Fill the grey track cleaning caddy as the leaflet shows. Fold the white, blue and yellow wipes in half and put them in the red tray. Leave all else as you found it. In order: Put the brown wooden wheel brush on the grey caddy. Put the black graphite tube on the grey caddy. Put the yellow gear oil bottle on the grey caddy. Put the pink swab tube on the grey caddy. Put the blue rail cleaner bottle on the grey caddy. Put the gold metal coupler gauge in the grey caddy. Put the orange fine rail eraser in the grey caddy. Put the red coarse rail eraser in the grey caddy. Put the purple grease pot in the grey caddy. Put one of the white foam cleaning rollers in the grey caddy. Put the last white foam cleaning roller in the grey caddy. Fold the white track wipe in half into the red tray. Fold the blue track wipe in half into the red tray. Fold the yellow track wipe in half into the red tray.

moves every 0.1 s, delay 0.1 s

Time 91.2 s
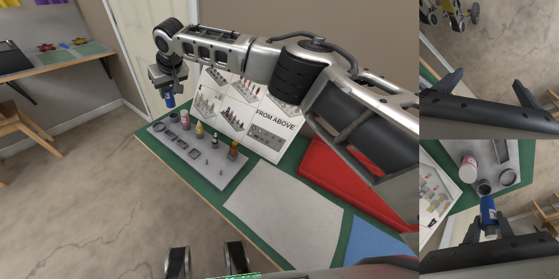C548 R462572367471588537420499440035e538527307 L391555277500600500400500492110e371531215 E495548

R501517500
R501509500
hold
hold
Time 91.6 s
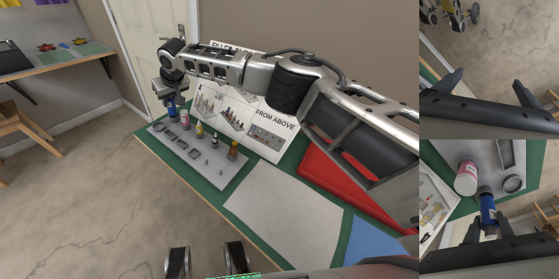C548 R462580368471588537420499440035e539531307 L391555277500600500400500492110e371531215 E495548

hold
R501501500
R501502501
R500504501e499497500
R500504500e500497500
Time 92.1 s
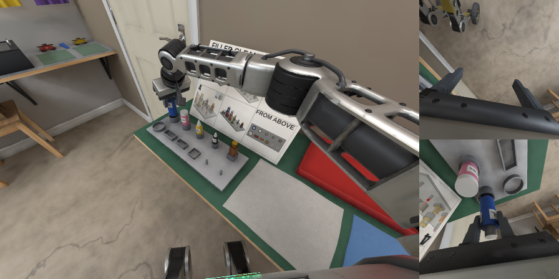C548 R463581368471588537420499440035e539531308 L391555277500600500400500492110e371531215 E495548

R500502499
hold
hold
R500501500
hold
